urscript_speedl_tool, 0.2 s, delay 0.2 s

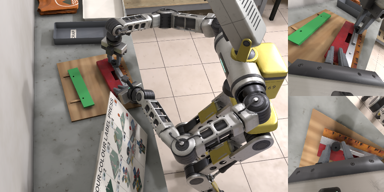R -77 1263 1267, -1 100 0, 86 1 -52, 36. L -52 1265 1098, -56 53 64, 76 0 65, 14. Base. Camera 1314, 4 77 64, 100 -5 0

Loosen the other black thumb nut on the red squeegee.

speedl(in_tool([0.001, 0.002, 0.001, 0.01, -0.01, 0.02]), a=5) # right
rq_move(213) # right
speedl(in_tool([0.000, 0.000, 0.000, 0.00, 0.00, 0.00]), a=5) # left
rq_move(221) # left
set_base([0.000, 0.000, 0.00])
